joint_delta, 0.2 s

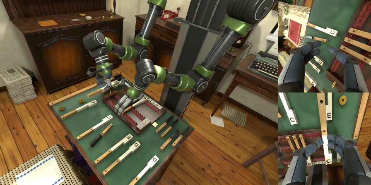R joints -3 16 105 40 -112 112, 538 -140 892, 1 -5 -100, -1 -100 5, 6, tips 0 -10 144, 12 13 146, -12 13 146. L joints -20 10 107 17 -113 34, 563 21 871, 61 -14 -78, -78 -26 -56, 20, tips 0 19 145, 12 -18 147, -12 -18 146. Torso joints 582. Base. Camera 869 364 1397, -58 -47 -66, -70 71 11

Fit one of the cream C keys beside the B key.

R452449572485501550494t500526485i500476488m500476488 L487533453352501272499t500500500i500501499m500500500 B500500500
